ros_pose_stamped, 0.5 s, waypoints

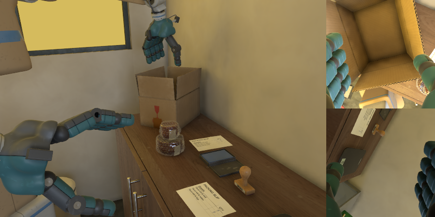R 572 -74 225, 47 78 -41, -15 53 83, 136, tips 0 -81 183, 43 81 185, 14 81 185, -14 81 185, -43 81 185. L 359 664 329, 1 28 -96, 93 -36 -10, 119, tips 0 73 181, 43 -72 184, 14 -72 184, -14 -72 184, -43 -72 184. Camera 866 -414 472, -42 85 -31, 90 43 -4
right_pose: {position: {x: 0.5722, y: -0.0740, z: 0.2251}, orientation: {x: 0.052, y: 0.839, z: 0.480, w: 0.251}}
right_gripper: {position: 0.1364}
right_thumb: {thumb_x: 0.0000, thumb_y: -0.0808, thumb_z: 0.1833}
right_index: {index_x: 0.0427, index_y: 0.0814, index_z: 0.1846}
right_middle: {middle_x: 0.0142, middle_y: 0.0814, middle_z: 0.1846}
right_ring: {ring_x: -0.0142, ring_y: 0.0814, ring_z: 0.1846}
right_little: {little_x: -0.0427, little_y: 0.0814, little_z: 0.1846}
left_pose: {position: {x: 0.3594, y: 0.6635, z: 0.3290}, orientation: {x: -0.819, y: -0.555, z: -0.082, w: 0.117}}
left_gripper: {position: 0.1192}
left_thumb: {thumb_x: 0.0000, thumb_y: 0.0729, thumb_z: 0.1811}
left_index: {index_x: 0.0427, index_y: -0.0721, index_z: 0.1838}
left_middle: {middle_x: 0.0142, middle_y: -0.0721, middle_z: 0.1838}
left_ring: {ring_x: -0.0142, ring_y: -0.0721, ring_z: 0.1838}
left_little: {little_x: -0.0427, little_y: -0.0721, little_z: 0.1838}

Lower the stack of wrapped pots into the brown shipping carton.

right_pose: {position: {x: 0.5435, y: -0.0342, z: 0.2069}, orientation: {x: 0.213, y: 0.728, z: 0.614, w: 0.217}}
right_gripper: {position: 0.1460}
right_thumb: {thumb_x: 0.0000, thumb_y: -0.0872, thumb_z: 0.1810}
right_index: {index_x: 0.0427, index_y: 0.0841, index_z: 0.1840}
right_middle: {middle_x: 0.0142, middle_y: 0.0841, middle_z: 0.1840}
right_ring: {ring_x: -0.0142, ring_y: 0.0841, ring_z: 0.1840}
right_little: {little_x: -0.0427, little_y: 0.0841, little_z: 0.1840}
left_pose: {position: {x: 0.3491, y: 0.6898, z: 0.3010}, orientation: {x: -0.736, y: -0.653, z: -0.132, w: 0.121}}
left_gripper: {position: 0.1226}
left_thumb: {thumb_x: 0.0000, thumb_y: 0.0756, thumb_z: 0.1803}
left_index: {index_x: 0.0427, index_y: -0.0729, index_z: 0.1838}
left_middle: {middle_x: 0.0142, middle_y: -0.0729, middle_z: 0.1838}
left_ring: {ring_x: -0.0142, ring_y: -0.0729, ring_z: 0.1838}
left_little: {little_x: -0.0427, little_y: -0.0729, little_z: 0.1838}
